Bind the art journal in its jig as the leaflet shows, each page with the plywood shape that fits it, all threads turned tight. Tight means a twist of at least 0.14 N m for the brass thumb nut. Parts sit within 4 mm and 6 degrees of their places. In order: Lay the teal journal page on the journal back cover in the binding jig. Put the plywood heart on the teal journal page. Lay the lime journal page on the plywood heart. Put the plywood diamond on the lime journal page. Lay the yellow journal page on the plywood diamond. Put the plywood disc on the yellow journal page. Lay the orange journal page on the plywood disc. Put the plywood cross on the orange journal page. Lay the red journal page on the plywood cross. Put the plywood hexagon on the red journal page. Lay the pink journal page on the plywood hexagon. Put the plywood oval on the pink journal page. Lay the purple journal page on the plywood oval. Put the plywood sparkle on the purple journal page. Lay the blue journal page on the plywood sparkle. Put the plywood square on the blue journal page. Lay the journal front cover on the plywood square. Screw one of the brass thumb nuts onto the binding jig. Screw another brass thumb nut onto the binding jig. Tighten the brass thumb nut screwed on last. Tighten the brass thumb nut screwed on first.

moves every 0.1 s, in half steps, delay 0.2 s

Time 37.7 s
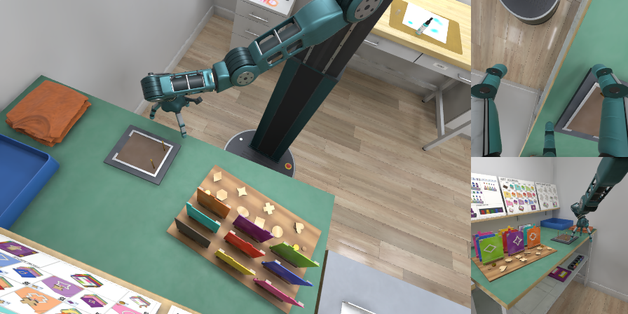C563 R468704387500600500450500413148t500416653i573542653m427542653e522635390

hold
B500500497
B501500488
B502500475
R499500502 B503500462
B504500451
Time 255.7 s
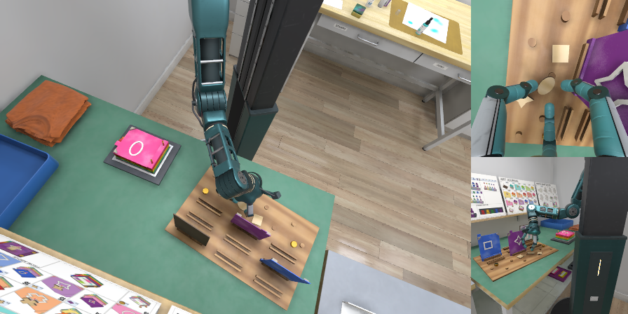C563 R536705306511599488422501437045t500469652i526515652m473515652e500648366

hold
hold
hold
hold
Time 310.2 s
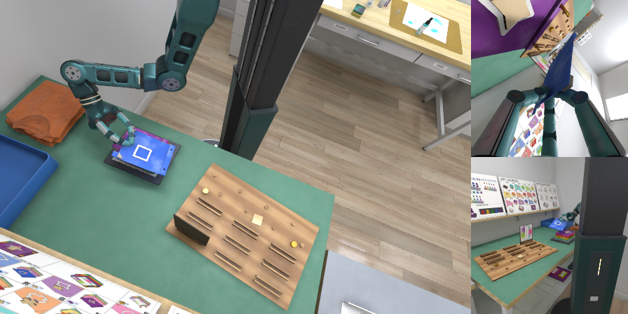C563 R435679347572519433532405508000t500491652i505503652m495503650e463647393

R482548547510516474500
R495540530508510481500t500528480i472485475
R502526515507504490500i472485476
R500514506504502495500
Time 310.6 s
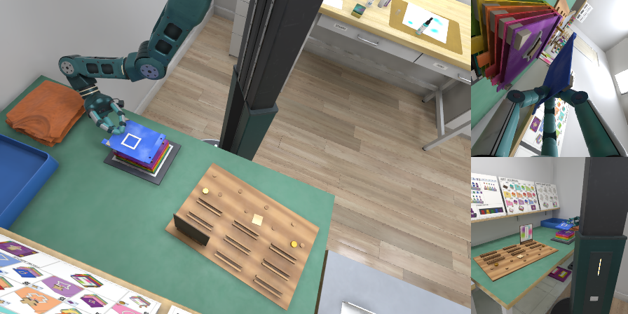C563 R428688359566509425512401499000t500491652i505503652m495503650e454643397

hold
hold
hold
hold
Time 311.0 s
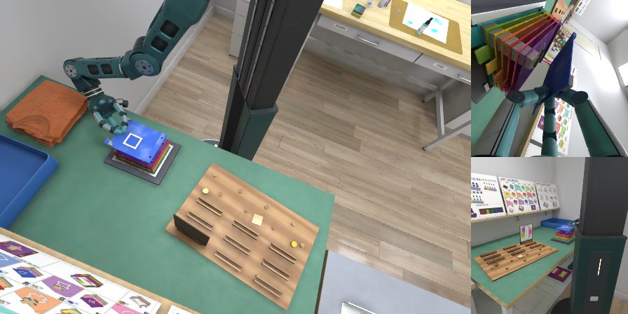C563 R428691360565508424508400497000t500491652i505503652m495503650e452642398

Ri472485476
Ri472485476
Ri472485476m529484474
Ri472485476m529484474
R502500501i472485476m529484474
R502506501i472486476m529484474
R504514499498502499500i472486477m529484474
R502516499i472486477m529484474
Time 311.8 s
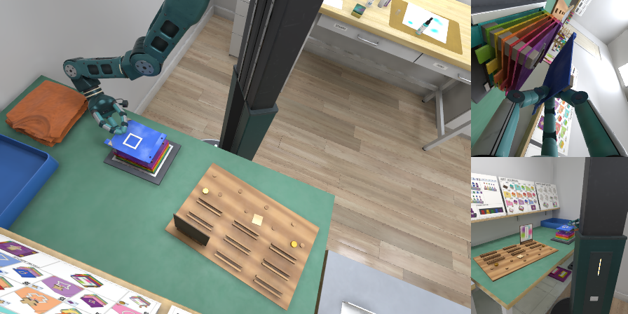C563 R428691360565508424508400497000t500491652i505503652m495503650e452642398

R501512498499500502500i472486477m530484474
R500506500502500507500i472486477m530484474
R502504501503500509500i472486477m530484474
Ri472486477m530484474
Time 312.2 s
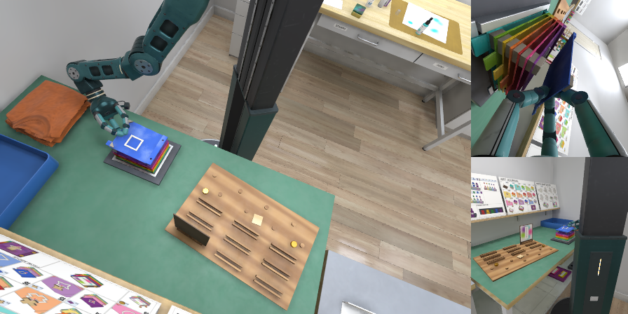C563 R428693360564508424509400497000t500491652i505503652m495503650e452642398

R501500498501500502500i472486477m530484474
Ri472486477m529484475
Ri472486477
Ri472486477
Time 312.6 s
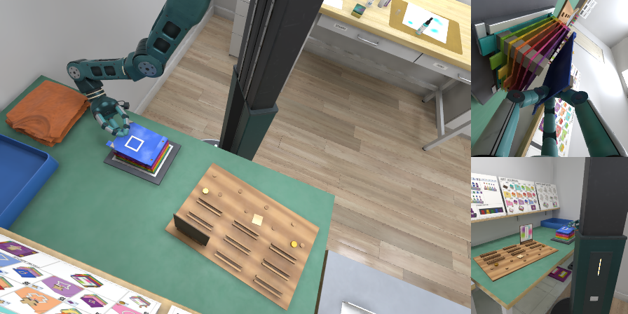C563 R428694360564512424513401496000t500491652i505503652m495503650e454643397

Ri472486478
Ri472486478
Ri472486478
R502498501502500501500t500522486i478489484m523487482
R501492498512500502500t500508496i492496495m508495495
R502488494522498504500t500499500i501500500m499500500
R502490492528498511500t500499500
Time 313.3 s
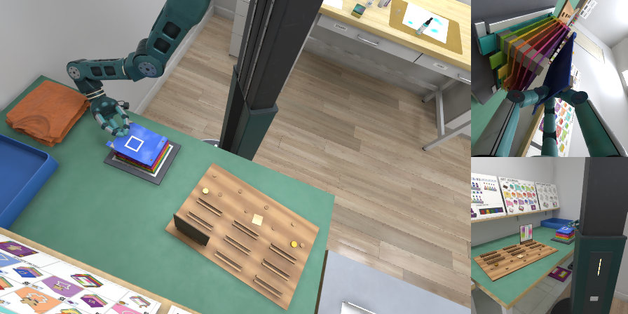C563 R428694360564513424514401494000t500491652i506503652m494503650e456644397

R504496493529500515500t500499499i501501499m499501499
R507500492530500519500t500499499i502501499m498501499
R507502492529500523500t500496499i506503499m495503500
R506502493528500525500t500490500i510506501m488507502
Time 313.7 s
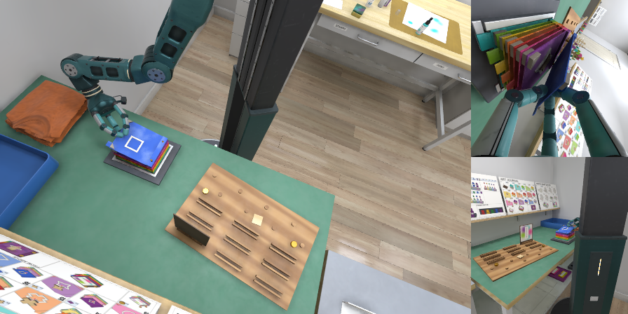C563 R429693359562533429522406475004t500487652i508504652m493504650e463647394

R503504497527500523500i509505501m490506502
R491502510523500521500t500495500m494503502
R479498523521500519500
R472496529516498515500
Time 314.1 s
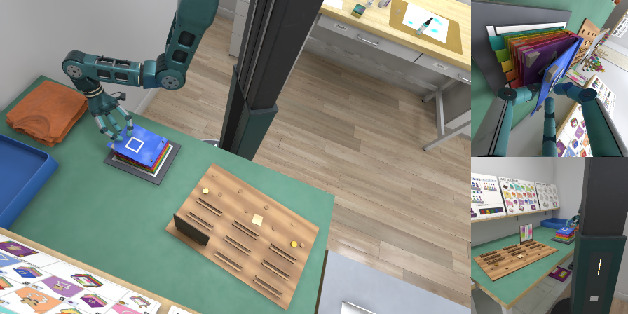C563 R429694358554557438537418457025t500478652i517510652m482510652e470650392

R475496528514498510500
R482498520508500507500t500501500
R491500510
R497500503
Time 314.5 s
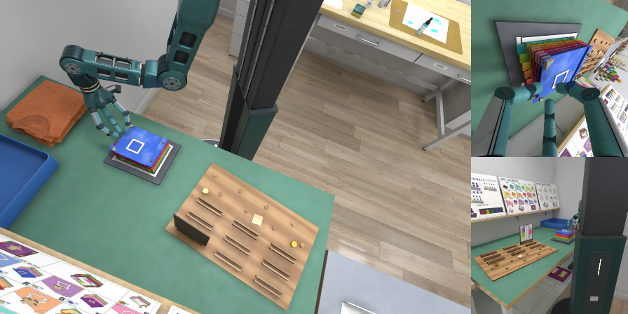C563 R424694364548569446545427448026t500478652i518510652m482511652e469650392

hold
hold
hold
hold
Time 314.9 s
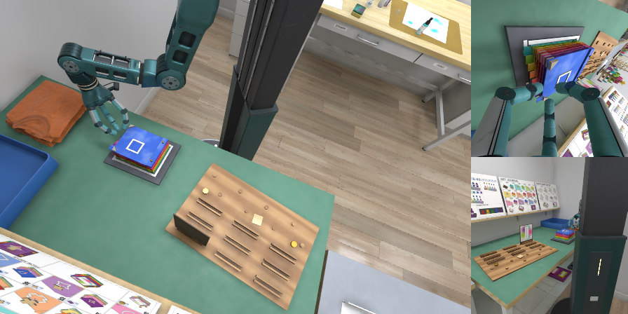C563 R423694365548569446545428448026t500479652i518510652m482511652e469649392

R504486495500490506500t500494500i506503500m495503500
R506472487498478512500t500488500i510506500m490506500
R513466479497470516500i510506500
R520468475497468518500
R531472467497468518500
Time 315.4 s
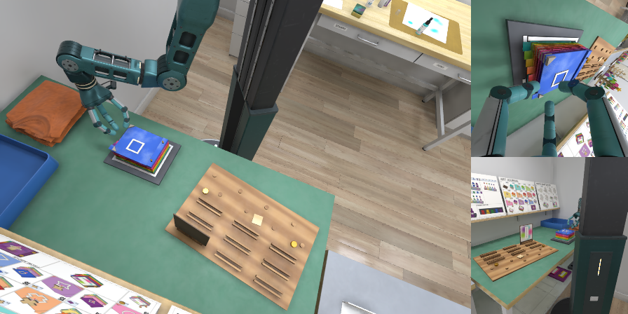C563 R424689362549573452557431455045t500468652i526515652m474515652e470650391

R541476462497466518500
R553484455495466517500
R563488450495466515500
R572494449495466515500
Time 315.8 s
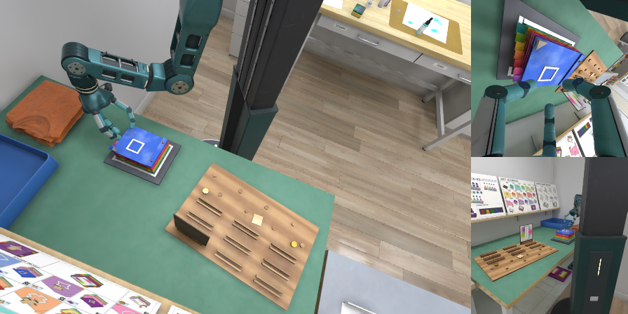C563 R433685355549578462575440472050t500467652i529517652m472516653e477651389

R576496448493464515500
R581498447494464513500
R581498447494466513500
R580502449494466513500
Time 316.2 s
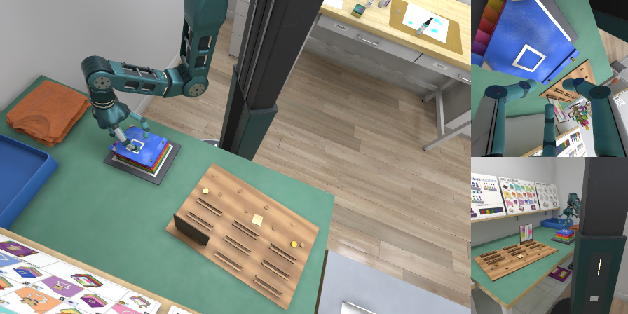C563 R448684344549583472585448494050t500467652i529517652m472516653e487653390

R580504451494466513500
R580504451494464513500
R581506451494464513500
R583510454492466512500
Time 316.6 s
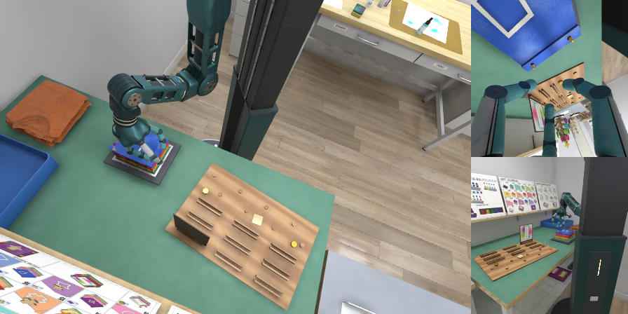C563 R465684334546587482589457518050t500467652i529517652m472516653e493653393

R584512456492466512500
R586514457494466513500
R588516458494464513500
R590518458494464513500
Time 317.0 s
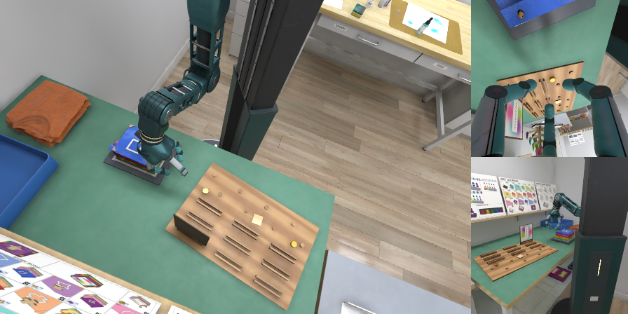C563 R482687325540591490585467542050t500467652i529517652m472516653e495653396

R589520460495464511500
R589520460495466511500
R587520460494466513500
R588520458494466513500
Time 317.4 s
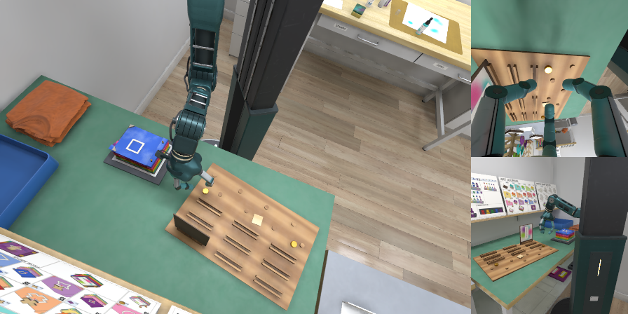C563 R500691317534594496574476563050t500467652i529517652m472516653e494653393

R590520456494464513500
R590520458494464513500
R589520460494466513500
R589520462496466513500
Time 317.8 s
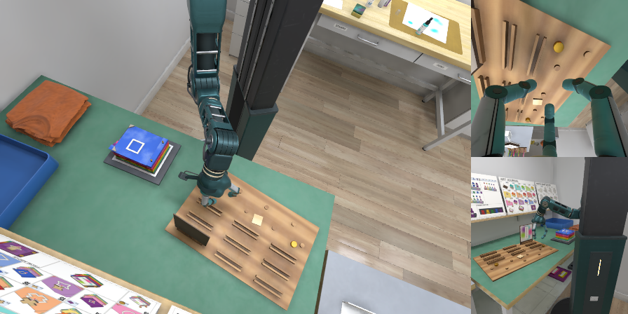C563 R519695308524597500557486581050t500467652i529517652m472516653e497652384

R586520463496466513500
R581520466493464515500
R574524470493464515500
R569526473495466515500
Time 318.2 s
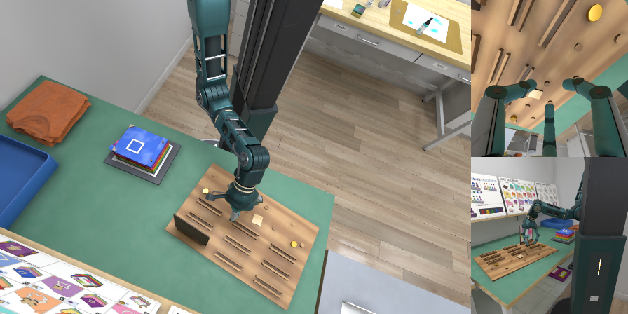C563 R536700301513599502536493593050t500467652i529517652m472516653e504650374

R559526476496468513500
R546524480497472511500
R531520486498478508500
R519512491496486505500
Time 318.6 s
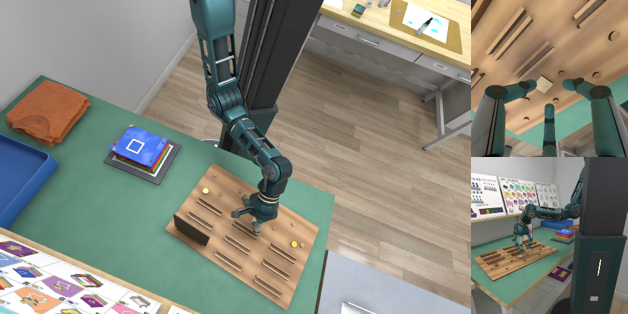C563 R548705295502600501514498599050t500467652i529517652m472516653e512647367

R509504497498492501500
hold
R500500500
hold
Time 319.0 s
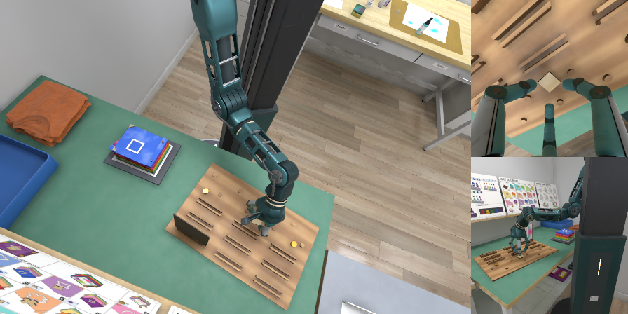C563 R551707294500600500507500600050t500467652i529517652m472516653e514646365

hold
hold
R500518500
R500536500t500502500i498499500m503499500
R500538500t500504500i496498500m504497500
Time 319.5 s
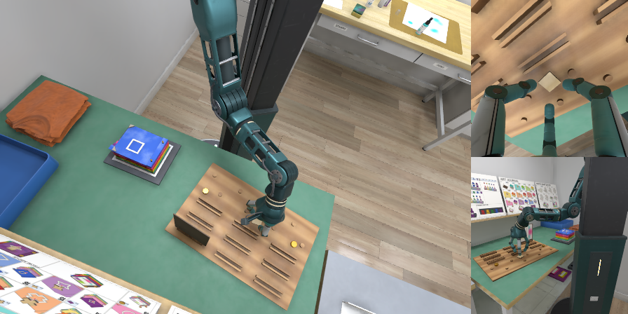C563 R551708294500600500507500600050t500467652i529517652m472516653e514646365

R500528500
R500516500t500504500i496498500m505497500
Rt500504500i496498500m505497500
Rt500504500i496498500
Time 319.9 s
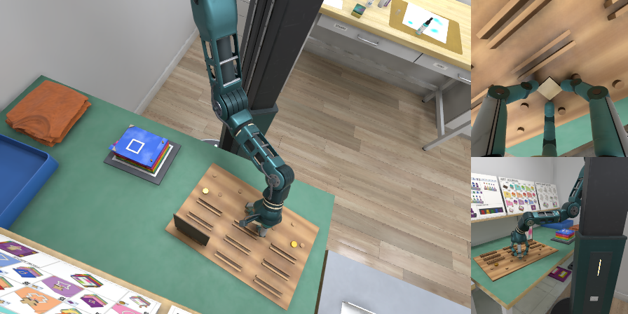C563 R551714294500600500507500600041t500471652i525515652m476514652e515645365

Rt500504500i496498500m505497500
Rt500501500i497498499m503498499
Rt500504498i493496497m507496496
Rm507496496
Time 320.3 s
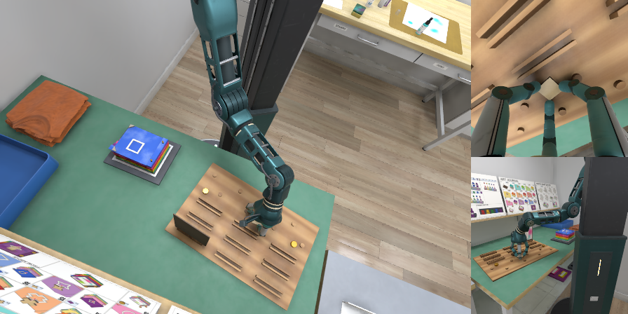C563 R551714294500600500507500600035t500474652i523513653m479512653e515645365

hold
Rt500503499i495497498m505497498
Rt500503500i493496498m507496498
Rt500503499i492496497m508496497
Rt500503499i491495497m509495497
Rt500503499i491495496m509495496
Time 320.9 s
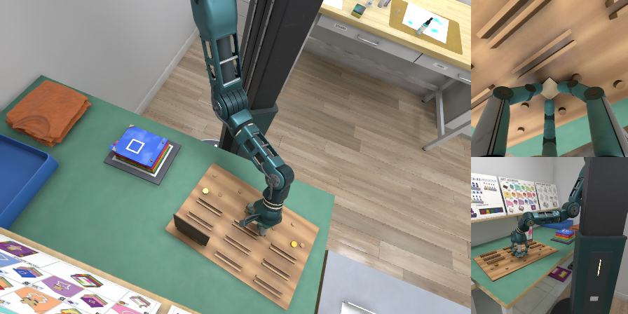C563 R551714294500600500507500600028t500479650i521512652m481511651e515645365

R498504501
R498498499
R498490499
R500484500
R499484502
R499490502
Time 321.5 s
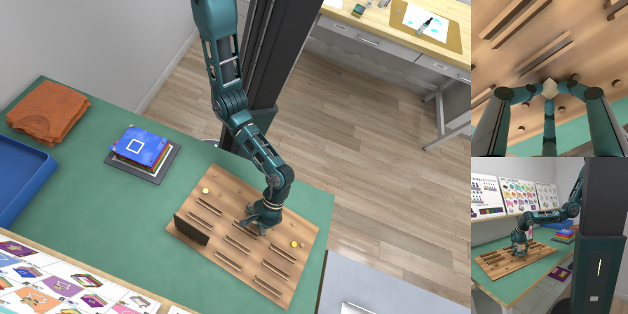C563 R551712294500600500507500600028t500479651i521512652m481511651e514645365

hold
hold
hold
R498486501500502500500
R492470506500506500500
